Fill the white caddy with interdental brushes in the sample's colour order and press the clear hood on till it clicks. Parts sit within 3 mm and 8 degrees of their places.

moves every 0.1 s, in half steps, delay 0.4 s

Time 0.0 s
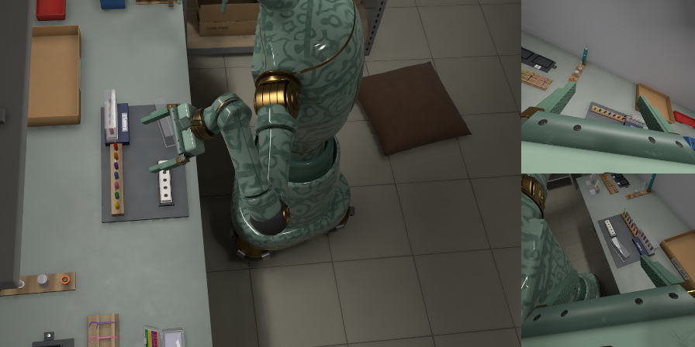C560 R493867597487567427401488507110e497878692 L466847470415552492479481596110e540878444

hold
B499502501
B497506502
L502500498 B494511504
B491517507
R502498498 B488523509
B486528511
B483532513
B481536515
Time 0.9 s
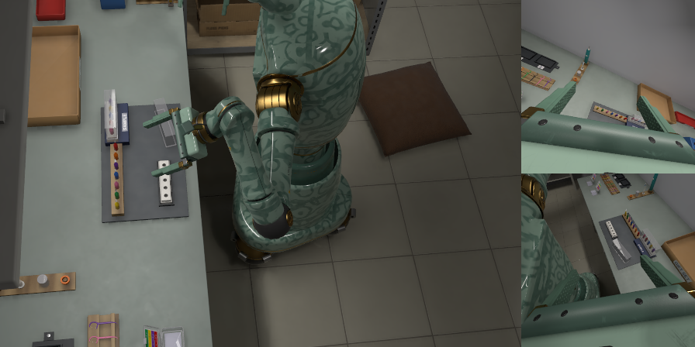C560 R494867592488567427401488506110e498878686 L470847465415553491478481596110e544878439

B479539516
B478542516
B477544517
B476545518
B476545518
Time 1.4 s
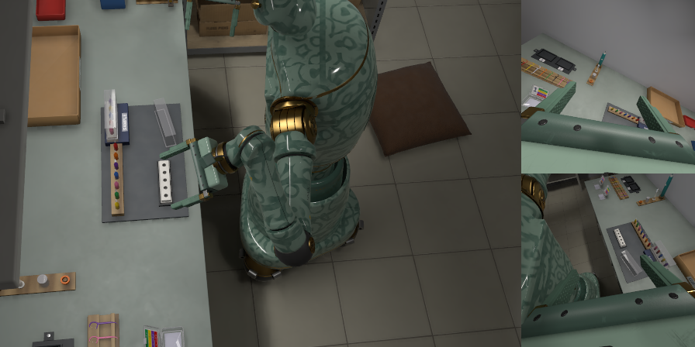C560 R501867569491567426401488501110e500878664 L483847441416553487473481594110e558878419

B476544518
B477543517
B478541516
B480538515
B482534514
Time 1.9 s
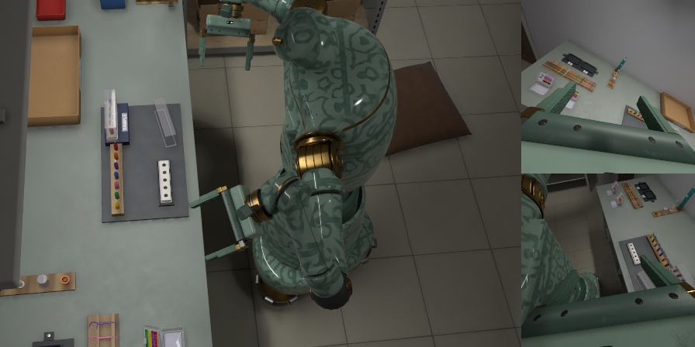C560 R513867540496567426401488494110e505878635 L502847411417552481467481592110e579878394

B484530512
B486526510
B489521508
L500498502 B492515506
R500500502 B496509504
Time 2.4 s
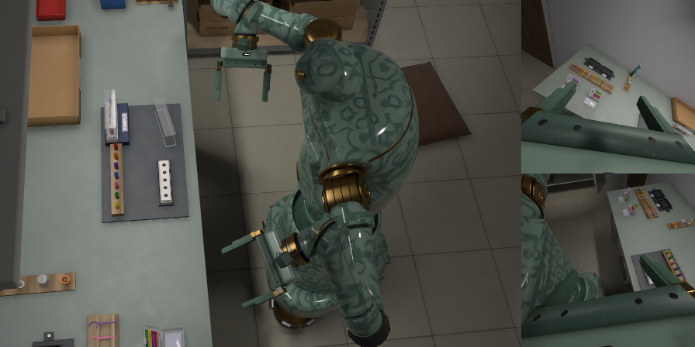C560 R523867517500567426401488489110e511878611 L520847387418552477462481590110e598878374

hold
hold
hold
hold
hold
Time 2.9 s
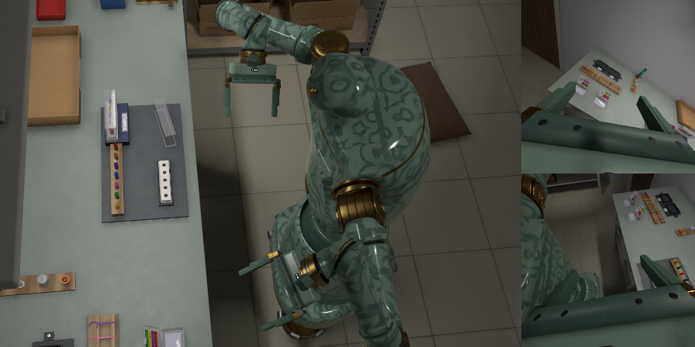C560 R528867508501567426402488487110e513878602 L527847379419552475460481590110e605878367

hold
hold
R490506499500508500500
R478514494500516498500
R465524491500524498500
R453532490498530498500
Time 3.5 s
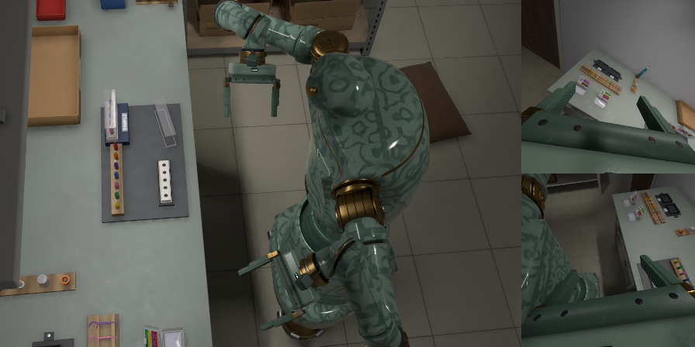C560 R527867508501567426402488487110e513878602 L527847379419552475460481590110e604878367

R448536492498534498500
R446536492500536496500
R447536490500536496500
R447536490498536498500
R444536492498538498500
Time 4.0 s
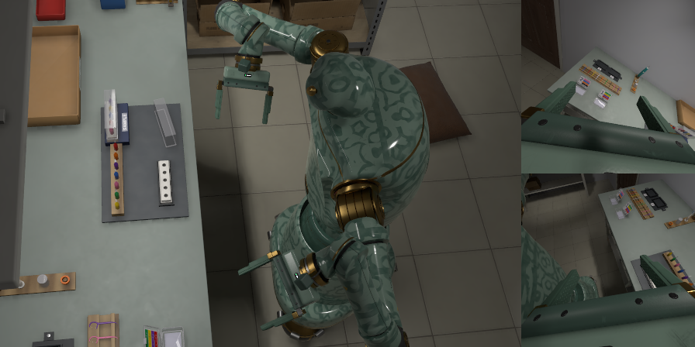C560 R519873506488567426401490506110e515881604 L527847379419553475460481590110e604878367

R446536494500538498460
R446536492500538498460
R446536492500536496460
R446536492498536496460
R446536494498536498465
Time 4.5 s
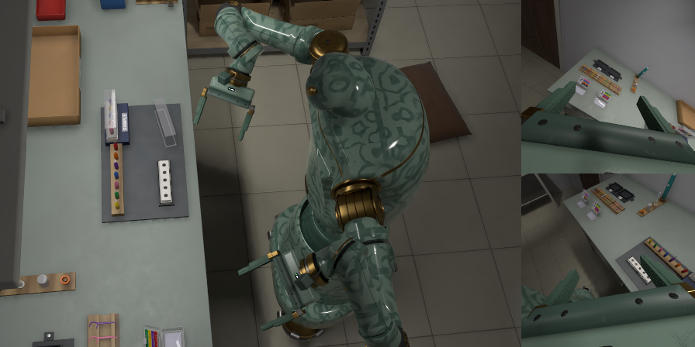C560 R504883504467567434408493539110e514883603 L527847379419552475460481590110e604878367

R448536494500538498500
R448536494500538496500e486488475
R448536494500536496500e486472479
R448538494500536498500e486468477
R450536494500536498500e484458473
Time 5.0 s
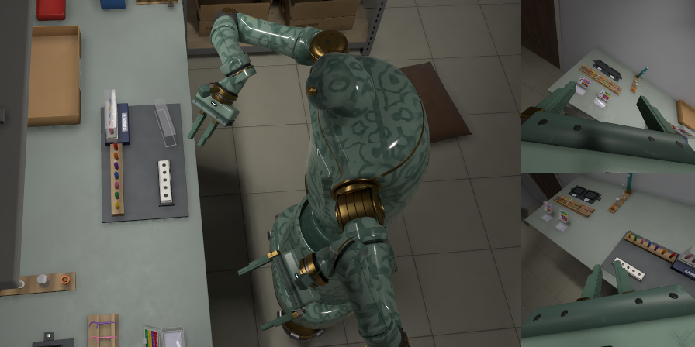C560 R490893503449568447425496567023e512885597 L527847379419553475460481590110e604878367

R450536494498536496500e484448469
R450536496498538496500e485446463
R452536496500536498500e487456457
R454534496500534498500e488470453
R458530495500530498500e490480455
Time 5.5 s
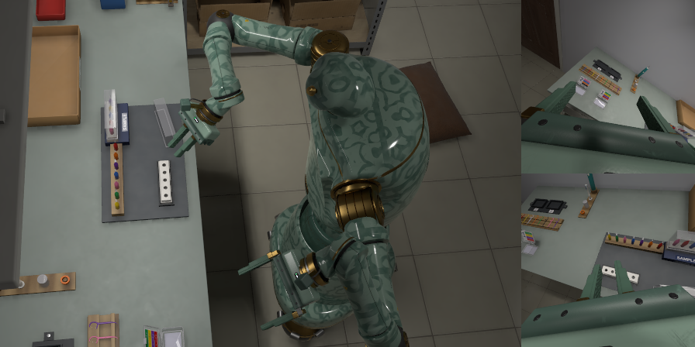C560 R476903501437570466451498587023e508876590 L527847379419552475460481590110e604878367

R468526495500524496500e493484461
R476520496500520498500e496482470
R484512499500514498500e498484478
R490506499500508500500e499488488
R496504500e499492492
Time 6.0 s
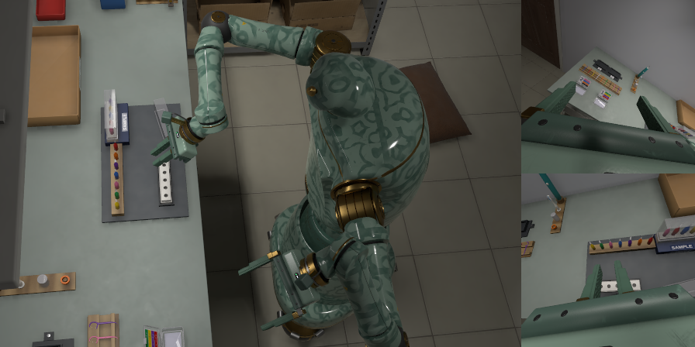C560 R464912500431571485478499598023e505869581 L527847379419553475460481590110e604878367

hold
hold
hold
hold
hold
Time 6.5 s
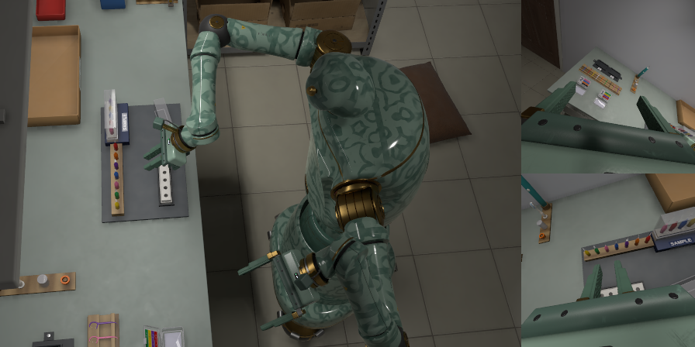C560 R460915500431572493489500599023e504865575 L527847379419553475460481590110e604878367

hold
R488512499e500502496
R474528496e499502488
R459546491e498506478
R451556488e496508470
R451556490498500502500e497508466
R455550490e499506468
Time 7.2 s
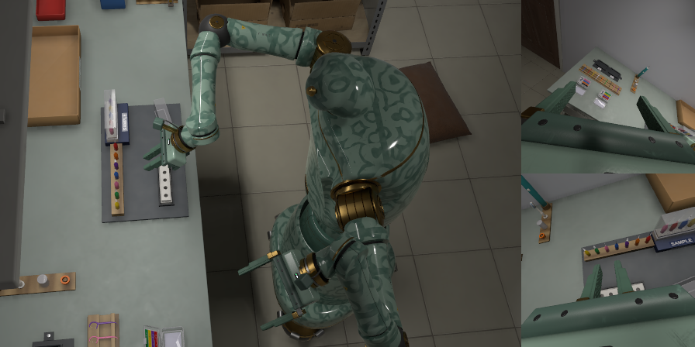C560 R458917500431572493489500599023e504866574 L527847379419552475460481590110e604878367

R462540493e500512476
R468532495
R478522496
R486514497
R494504500500500502500
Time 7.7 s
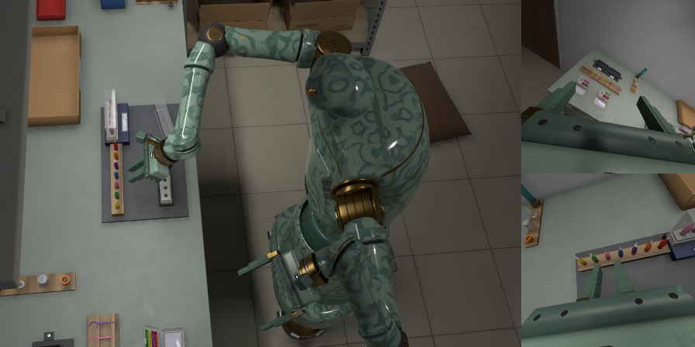C560 R446931497430571492489500599023e503868566 L527847379419552475460481590110e604878367

hold
hold
hold
hold
hold
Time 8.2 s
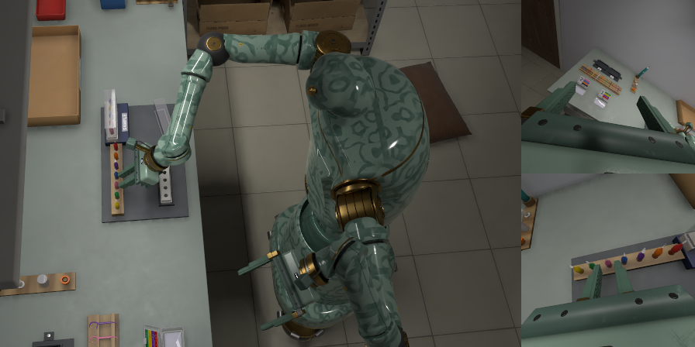C560 R441935496430571492489500599023e503871565 L527847379419553475460481590110e604878367

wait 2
R492508497
R484516497
R480520496
R480518496
R488514499
R494506500
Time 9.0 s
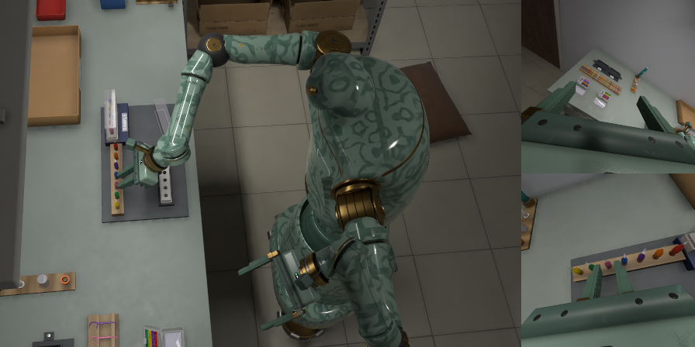C560 R440936496430571492489500599023e503872564 L527847379419552475460481590110e604878367

hold
hold
R500498500500500500485
hold
hold
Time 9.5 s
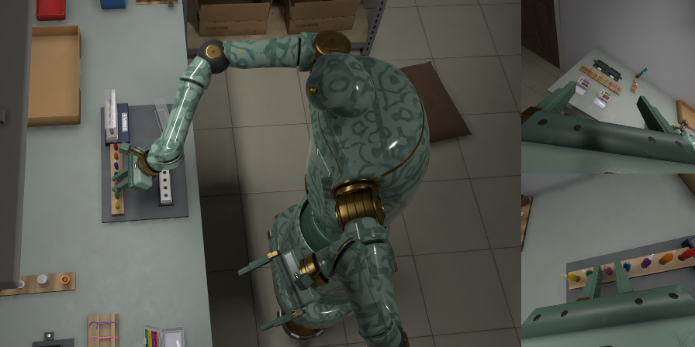C560 R436940496430571492489500599023e503876562 L527847379419552475460481590110e604878367

hold
R502496500500500500497
R502480500
R506462500
R530452502
R560452503
R581462494e501444510
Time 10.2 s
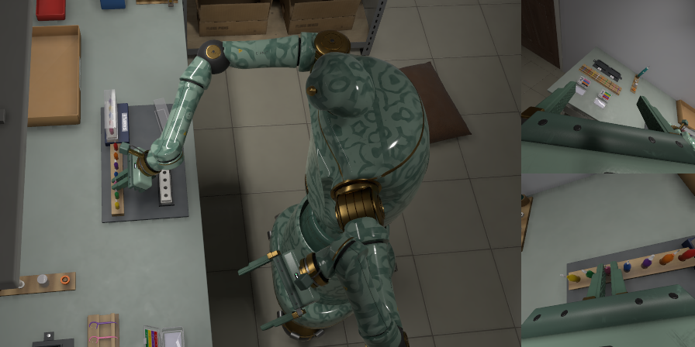C560 R436940496430571492489500599011e503875562 L527847379419553475460481590110e604878367

R593474485e505440492
R598482480e506452480
R594486479e506464476
R580498484
R561510489e504482474
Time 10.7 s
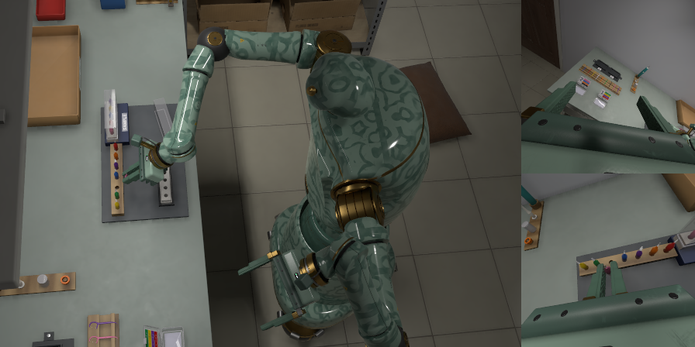C560 R449929495430571492489500599011e504863565 L527847379419552475460481590110e604878367

R539522495e504488474
R520530500e501500482
R508526501
R502520502
R500510500
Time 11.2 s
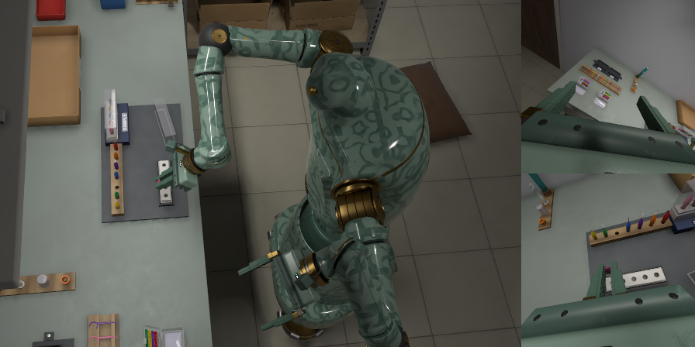C560 R469928490430571492489500599011e505856558 L527847379419553475460481590110e604878367

hold
R502500500
hold
hold
hold
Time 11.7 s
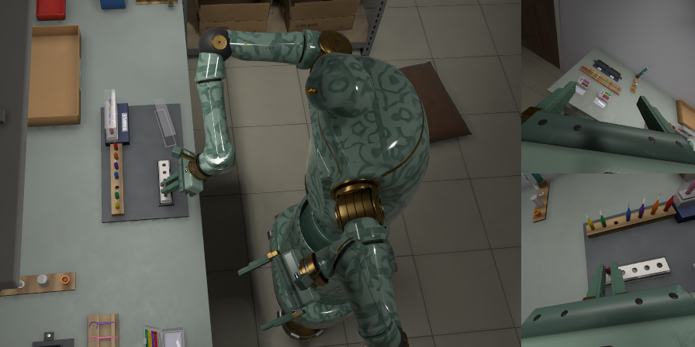C560 R471934490430571492489500599011e504859557 L527847379419553475460481590110e604878367

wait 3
R500504500
R500508500
R500510500
R502510500
R502512500
R502512500
R500512500
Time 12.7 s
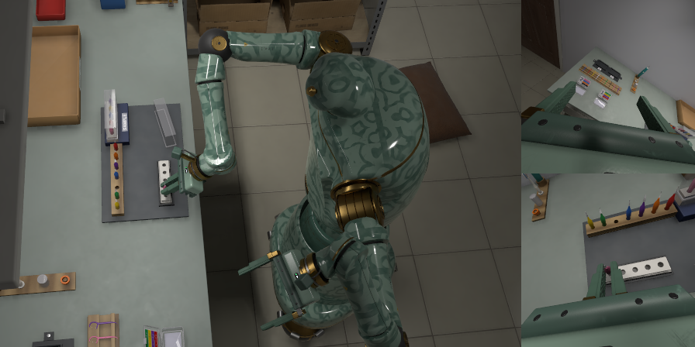C560 R471935490430571492489500599011e504860557 L527847379419553475460481590110e604878367

R500510500
R500510500
R502510500
R502510502
hold
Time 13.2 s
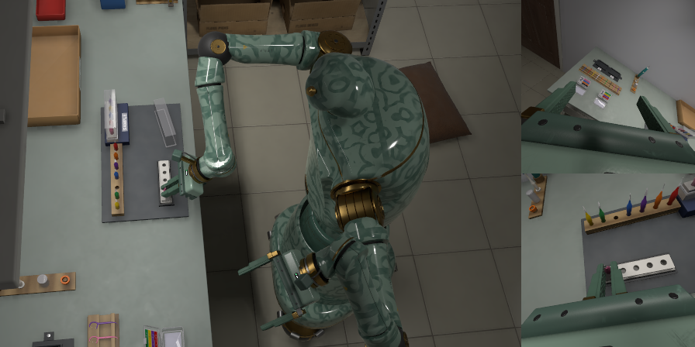C560 R471938490430571492489500599011e504862556 L527847379419553475460481590110e604878367

hold
hold
R500500500500500500500
hold
hold
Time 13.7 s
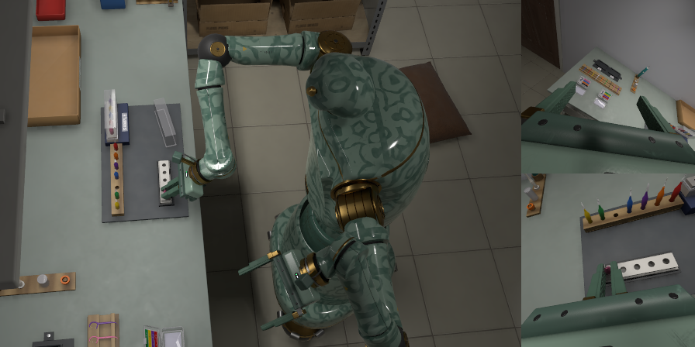C560 R471940490429570492489500599011e504863556 L527847379419552475460481590110e604878367

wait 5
R500500500500500500503
hold
R500498500
R502494500
R502490502
R500474502
R496452502
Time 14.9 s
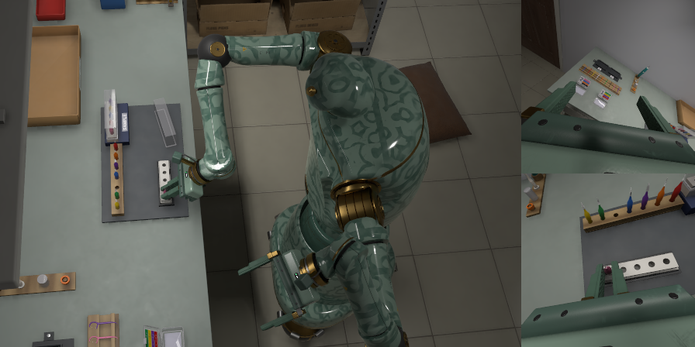C560 R471940490430570492489500599014e504863556 L527847379419553475460481590110e604878367

R474446502
R445456506
R433476533500500498500
R438492567
R447500588
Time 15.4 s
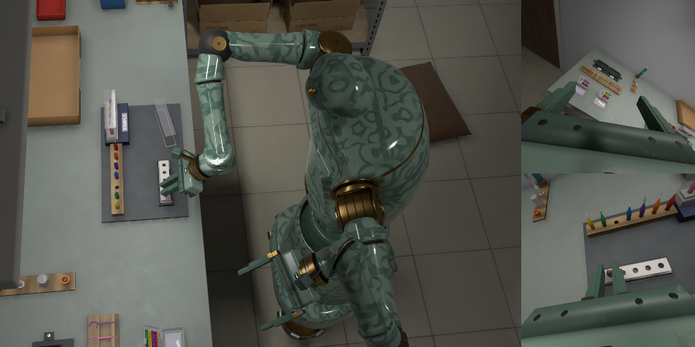C560 R469932490429570492489500599014e504858558 L527847379419552475460481590110e604878367

R450502592e506500581
R451504590e510500577
R451504590500500500504e512504573
R455506583
R460504571
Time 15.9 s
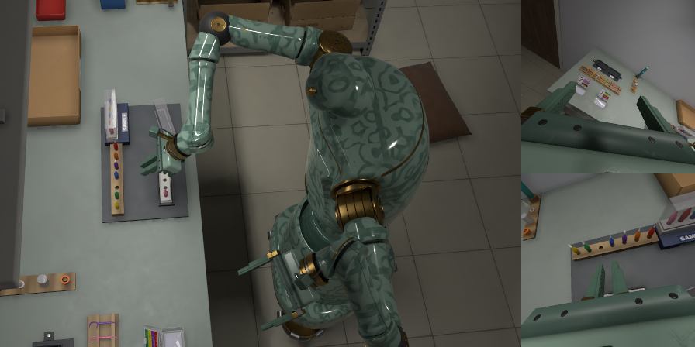C560 R453929507430571492489500599014e505858575 L527847379419552475460481590110e604878367

R466512547
R468520528
R473520510
R482514503
R492506499
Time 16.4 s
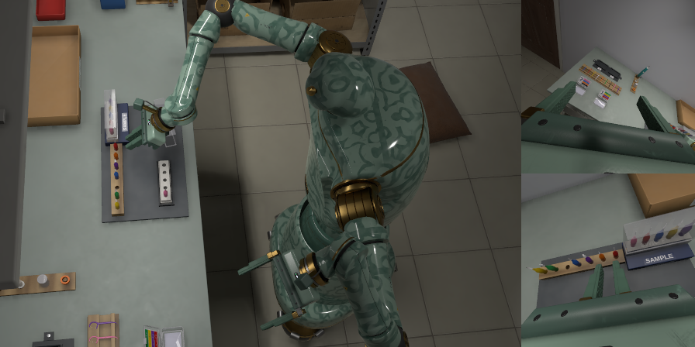C560 R442931527430571492489500599018e508860590 L527847379419552475460481590110e604878367

hold
hold
hold
hold
hold
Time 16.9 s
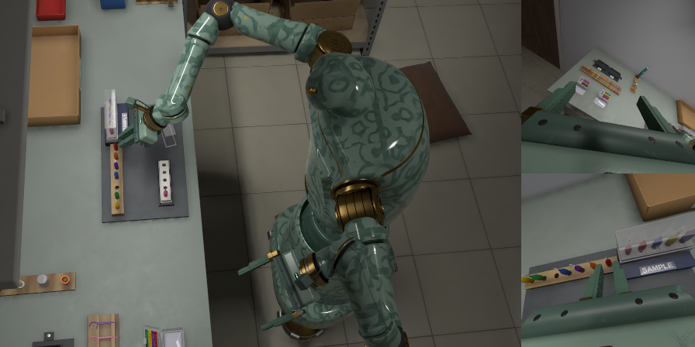C560 R438934528430571492489500599018e508864590 L527847379419552475460481590110e604878367

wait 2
R492508499
R482518499
R478522498
R480518498
R488512499
R494506500
R498502498
hold
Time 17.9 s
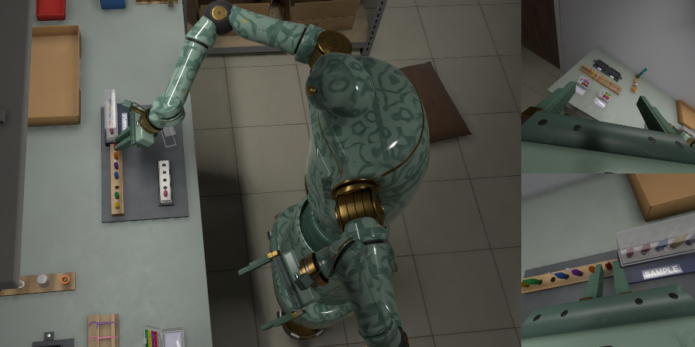C560 R434938528430571492489500599018e506867587 L527847379419553475460481590110e604878367

hold
R500498502500500500491
hold
hold
R502500500
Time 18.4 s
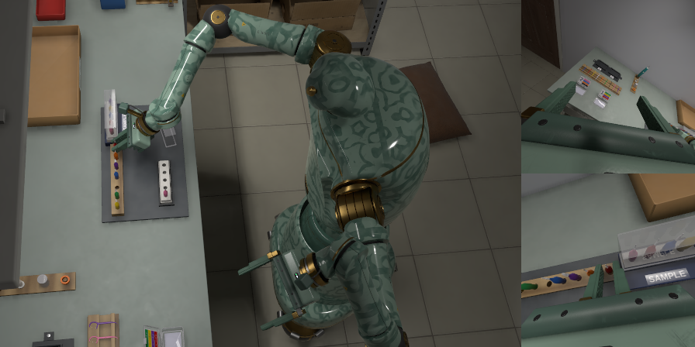C560 R433939527430571492489500599018e506868586 L527847379419553475460481590110e604878367

R502496500
R502478500500500500497
R506458500e502466502
R534450497
R563454489
R575470464
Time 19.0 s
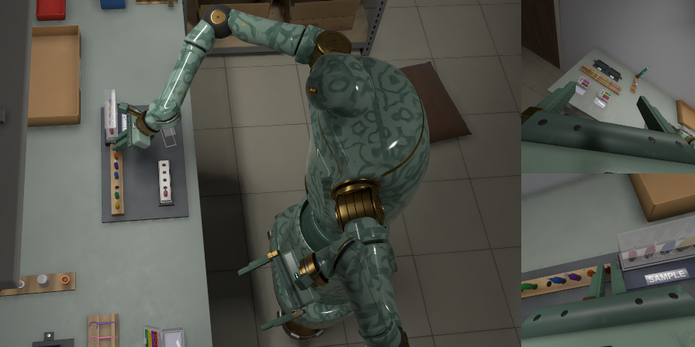C560 R433939527430571492489500599011e506867587 L527847379419553475460481590110e604878367

R575484438
R577492420e489480441
R575490420e489478431
R575490422
R572492426
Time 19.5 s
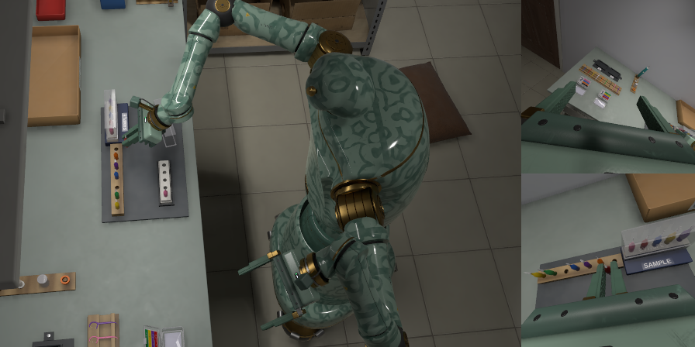C560 R445929522430571492489500599011e507858586 L527847379419552475460481590110e604878367

R563498437
R552508452
R534522475
R519530491
R508530501
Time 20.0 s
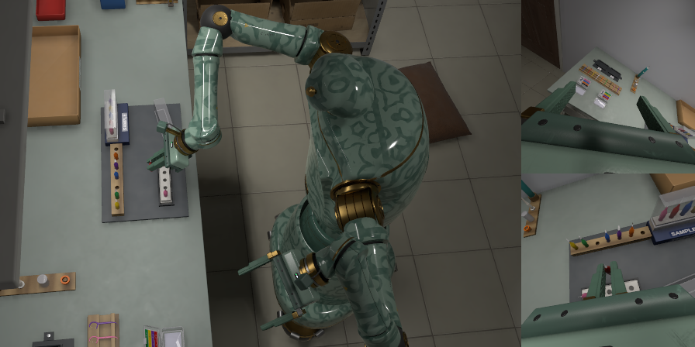C560 R464927501430571492489500599011e505854569 L527847379419553475460481590110e604878367

R502522502
R502512500
R502504500
R500500500
hold
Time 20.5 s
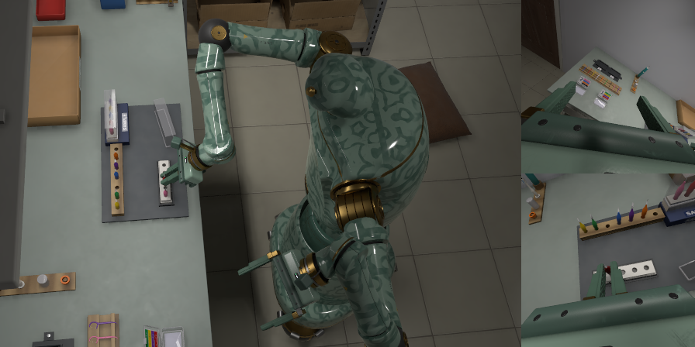C560 R470933496430571492489500599011e504858564 L527847379419553475460481590110e604878367

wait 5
R502498502
hold
hold
R500498500
hold
hold
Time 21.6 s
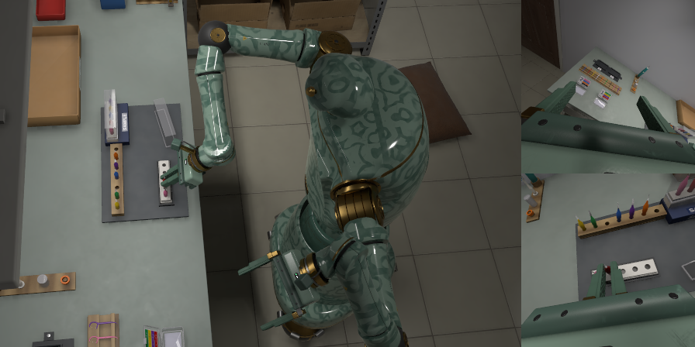C560 R471934496430571492489500599011e504859564 L527847379419553475460481590110e604878367

R500502500
R500506500
R502510500
R502510500
R502510500
R502512500
R502512500
R500510500e500502494
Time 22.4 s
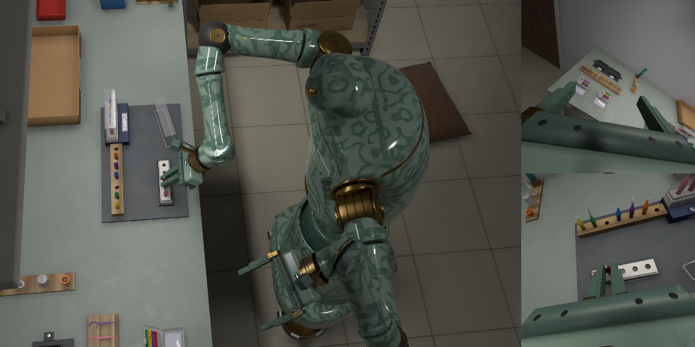C560 R470935496430571492489500599011e504860563 L527847379419553475460481590110e604878367

R500510500
R500508502
R500506502
R500504502
hold
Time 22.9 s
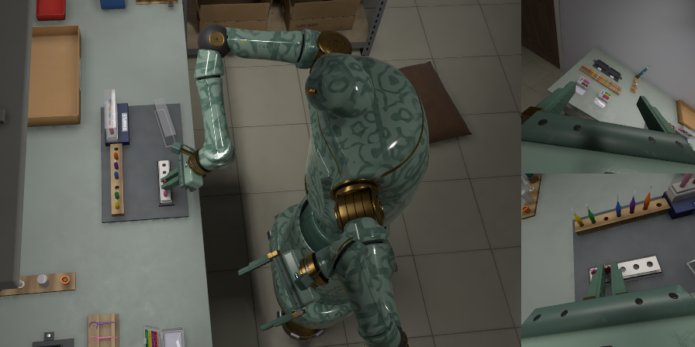C560 R470939496430571492489500599011e504862562 L527847379419552475460481590110e604878367

hold
R500500500500500500500
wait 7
R500500500500500500503
hold
R500498500
R502494502
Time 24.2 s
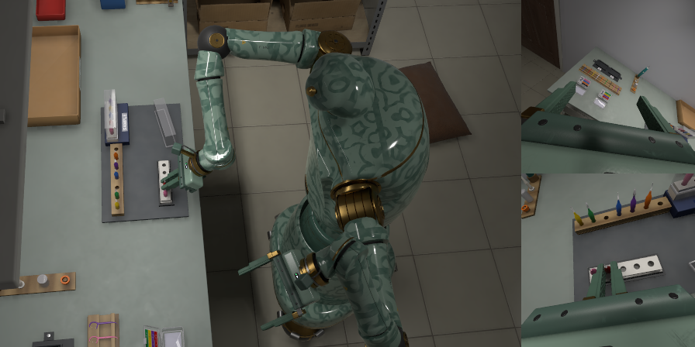C560 R470939496430571492488500599011e504862562 L527847379419552475460481590110e604878367

R500486504500502498500
R500466502
R492450499
R466450499
R436462501
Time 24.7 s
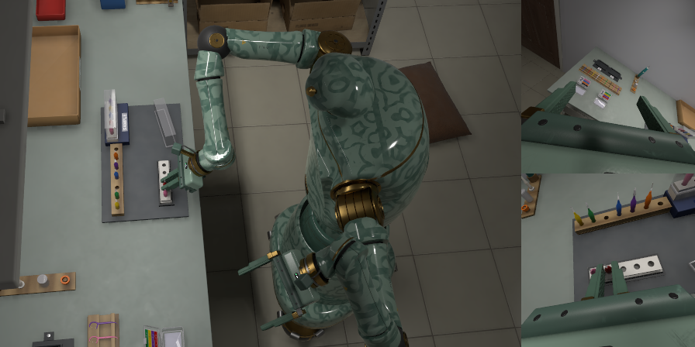C560 R471939496430571492488500599014e504861562 L527847379419552475460481590110e604878367

R416486517
R413504531
R421512536e498518526
R433514531500500502509
R446518520
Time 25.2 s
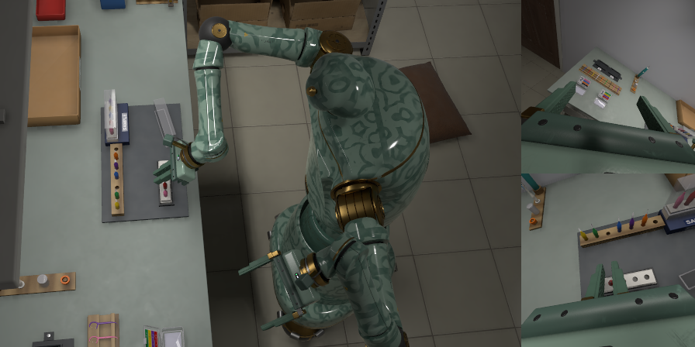C560 R461928497431572492489500599014e504858567 L527847379419552475460481590110e604878367

R459524509
R474520500
R488512499
R496504500
hold
